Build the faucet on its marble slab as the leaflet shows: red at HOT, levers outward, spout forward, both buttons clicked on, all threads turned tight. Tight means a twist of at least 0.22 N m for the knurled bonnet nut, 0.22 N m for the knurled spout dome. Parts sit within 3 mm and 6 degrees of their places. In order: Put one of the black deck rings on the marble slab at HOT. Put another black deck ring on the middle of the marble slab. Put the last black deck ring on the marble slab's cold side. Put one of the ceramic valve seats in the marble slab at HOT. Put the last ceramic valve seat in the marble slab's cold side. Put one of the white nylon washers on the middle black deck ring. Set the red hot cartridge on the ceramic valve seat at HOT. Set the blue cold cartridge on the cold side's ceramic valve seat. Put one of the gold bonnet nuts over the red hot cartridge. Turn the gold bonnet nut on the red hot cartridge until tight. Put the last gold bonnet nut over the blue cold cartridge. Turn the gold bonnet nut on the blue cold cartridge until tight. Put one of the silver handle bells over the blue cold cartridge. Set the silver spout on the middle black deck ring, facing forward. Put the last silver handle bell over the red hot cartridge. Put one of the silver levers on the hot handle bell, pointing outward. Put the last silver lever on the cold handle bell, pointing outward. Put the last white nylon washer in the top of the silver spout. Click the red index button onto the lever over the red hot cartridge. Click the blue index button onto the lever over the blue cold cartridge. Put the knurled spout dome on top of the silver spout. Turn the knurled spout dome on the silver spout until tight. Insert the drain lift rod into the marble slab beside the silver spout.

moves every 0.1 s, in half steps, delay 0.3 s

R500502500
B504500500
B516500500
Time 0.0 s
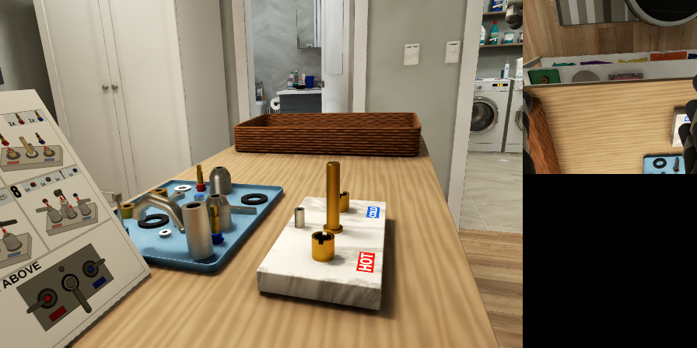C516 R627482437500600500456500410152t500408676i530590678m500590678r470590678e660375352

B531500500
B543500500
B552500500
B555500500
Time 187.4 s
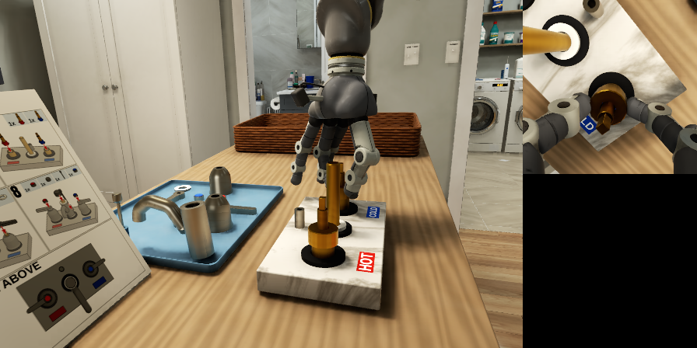C516 R532548399493599484466512593032t500469676i530595676m500525677r470595676e595402379

R503502495493598485500
R503500495493598483500t500520493m500478493e464512502
R503500495491598483500
R504502497491600485500
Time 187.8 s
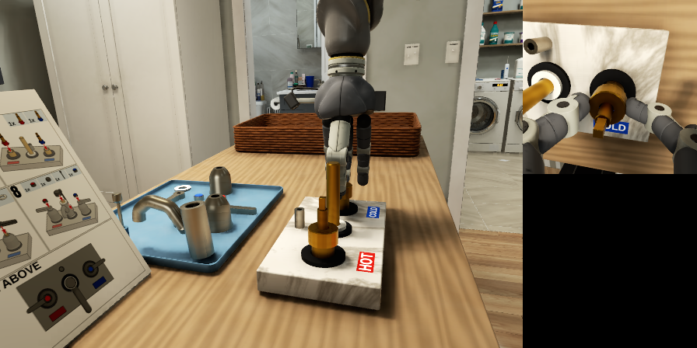C516 R532548399493599485542516589032t500469677i530595676m500524676r470595676e590401374

R502502498493600485500
R502500498493598485500
R502500498493598485500
R504502497496590487500m500475491
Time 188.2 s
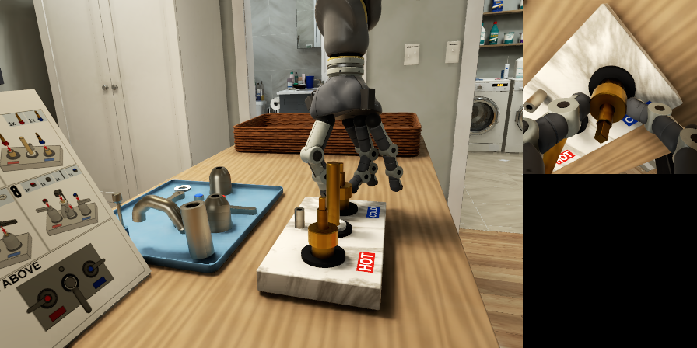C516 R532548399495599485594510533032t500469676i530595676m500524677r470595676e587400370

R504502497497554492500
hold
R504502497500502498500
hold
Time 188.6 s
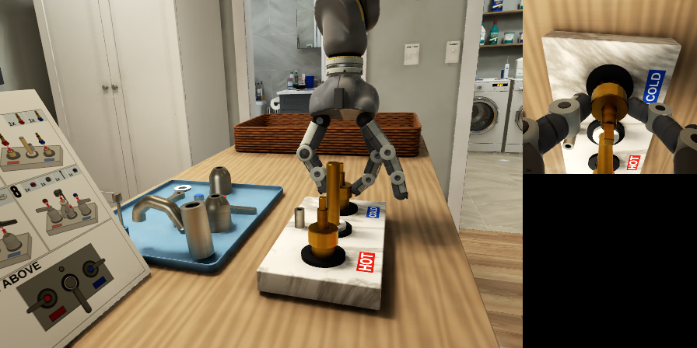C516 R532548399495599484592498460032t500471676i530595676m500526678r470595676e583401366

R504502497500498500500
hold
hold
Rt500513496m500480493
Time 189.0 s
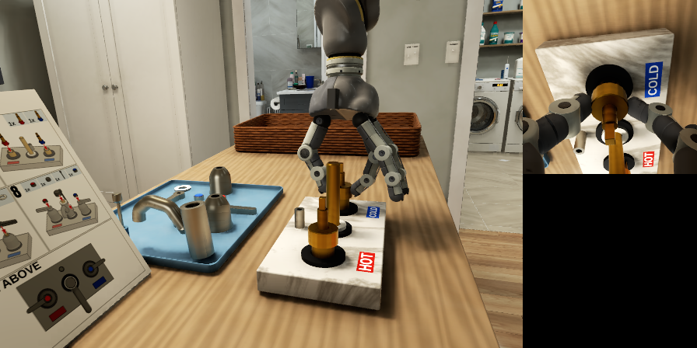C516 R532548399495599485588497452032t500471675i530595676m500526678r470595676e582401365

Rt500504499m500493498
Rt500499500m500501500
Rt500498500m500502500
Rt500497500m500503500
Rt500497500m500504500
Rt500497500m500503500
hold
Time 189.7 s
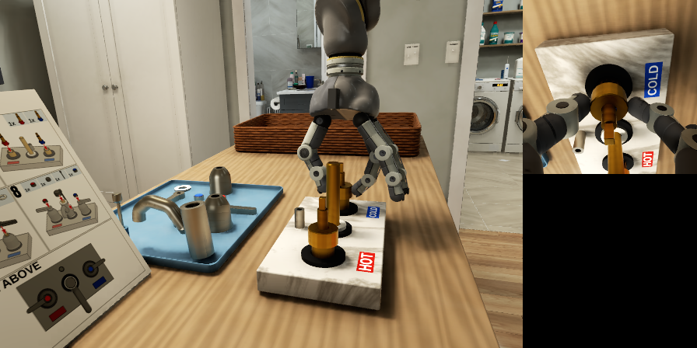C516 R532548399495599484588497453036t500468676i530595676m500528678r470595676e582401365

R502500500500492502500t500499500i500510495m500501500r500510495
R502500500503456508500i500517491m500501500r500519489
R504502501504416513500i500517490r500520488
R504502501505398517500i500516489m500501500r500518488e498514537
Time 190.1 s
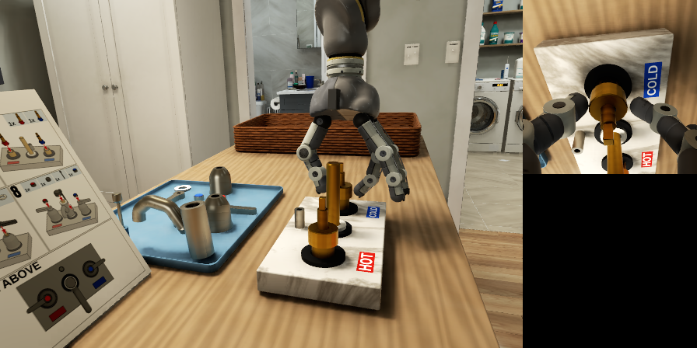C516 R532549398495599484589497455043t500465676i530597675m500531678r470596675e582401366

R502502500505396517500i500514490r500512491
R502500500507396517500i500511492r500508494
R500500500507396519500
R502502500505396519500i500502498r500502498
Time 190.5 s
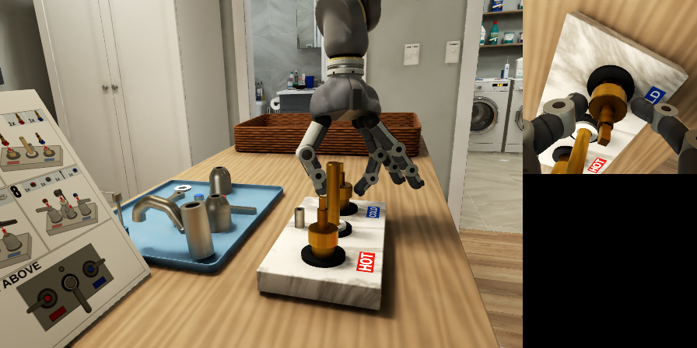C516 R533549399495599484598508516043t500465676i530616664m500532678r470618662e585401369

R504502499505396517500e499516543
R502502500505396517500r500501499
R500502500505396517500r500504496
R502502500505396517500
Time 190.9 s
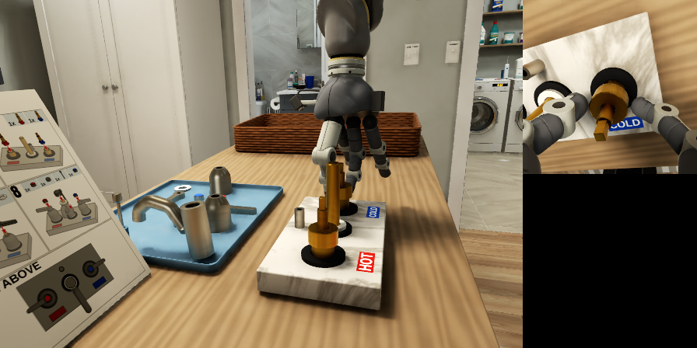C516 R532549399494599485554516583044t500465676i530624658m500532678r470623659e589401373

R502500500507398517500
R502500500507398517500r500504496e504520546
R502502498505396517500
R502502500505396517500
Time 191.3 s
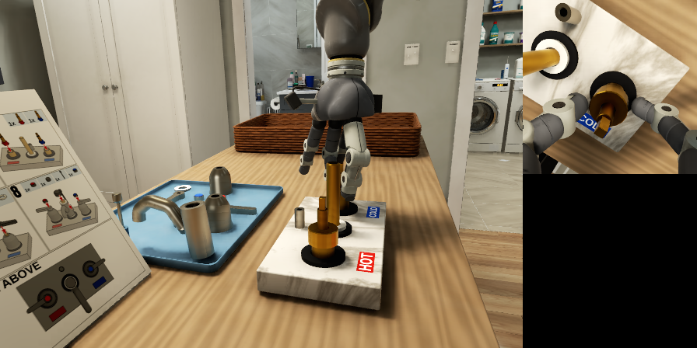C516 R532549399493598484474514596044t500465676i530624657m500532678r470622659e593402378

R502500498505396517500
R503500495505396517500
R504502497505404515500
R504502499504442510500
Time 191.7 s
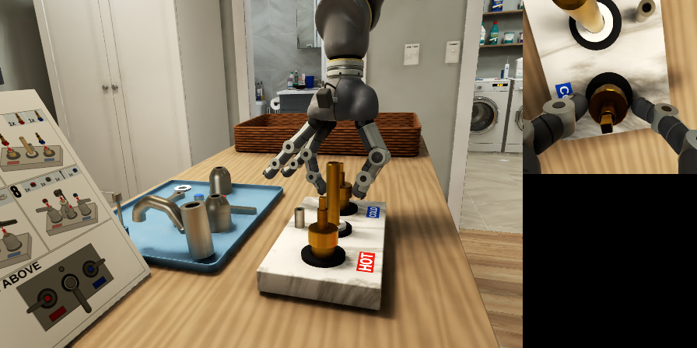C516 R532549399493598483411502546044t500465676i530624657m500532678r470622660e598403385

R502500500501482504500
hold
hold
Rt500504500m500496500r500503497
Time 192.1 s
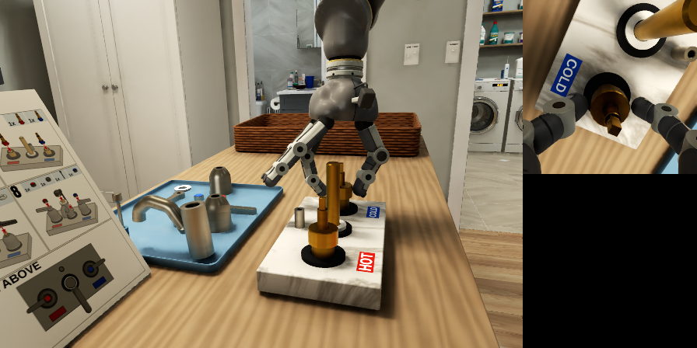C516 R532549399494598483401492491044t500465676i530624657m500532678r470622660e602405390

Rt500505500m500495500
Rm500495500
Rt500505500m500495500
Rt500501500m500499500
Rt500506498i500497502m500489497r500502498
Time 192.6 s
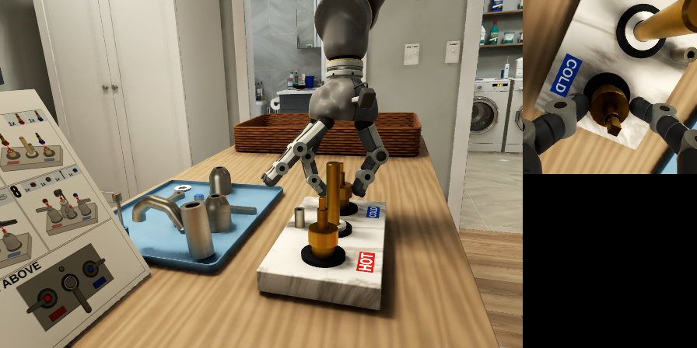C516 R532549399494598483401492491038t500468676i530624657m500530678r470621660e602405390

Rt500513496i500493506m500480493r500498501
Rt500517494i500492506m500473490r500495504
R502500500500506500500i500492506r500494505
R502500500497540494500t500518494i500492506m500474490r500495504
R502500500496578487500i500492505r500496503
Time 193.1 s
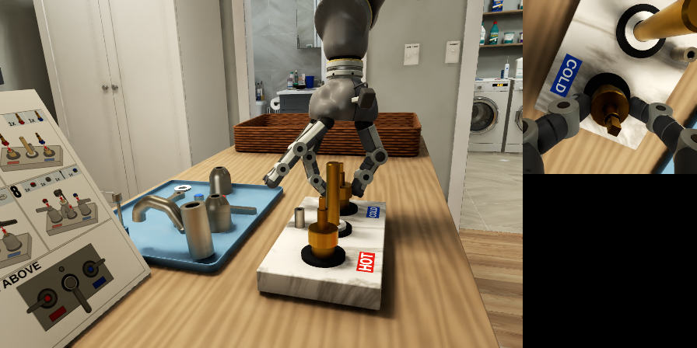C516 R532549399494598483401492492033t500470676i530620661m500526678r470617664e602405390

R502500500495594485500i500492505
R504500499495596485500i500492505r500498501e466506494
R504500499493594485500i500492505m500476491r500498501
R504500499493596483500i500492505
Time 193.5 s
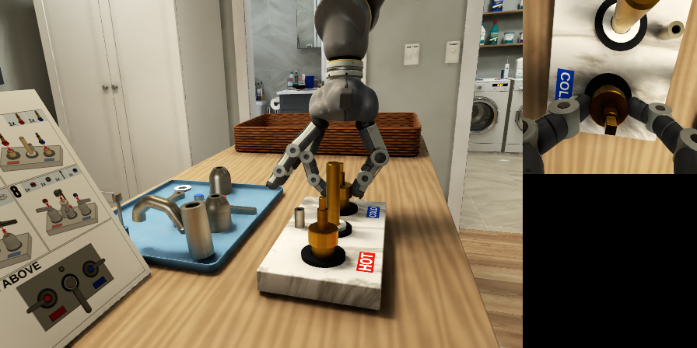C516 R532550399493598483409501541032t500470676i530609669m500525677r470610669e598404386

R506498497493596483500i500491504m500477492r500496502
R506498497493594483500
R506500497493596483500t500520493i500496502r500495503
R504500497493596483500t500519494r500495503
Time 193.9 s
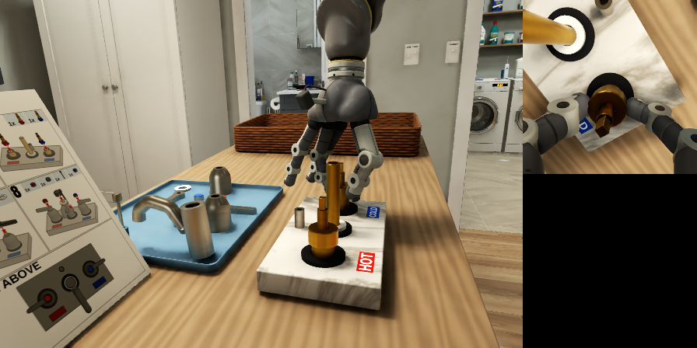C516 R532550399493598484453511588032t500469676i530600674m500524676r470607670e595403382

R504500497491596483500
R504500497491594485500
R504502497491594485500
R503502495493596485500e466514502
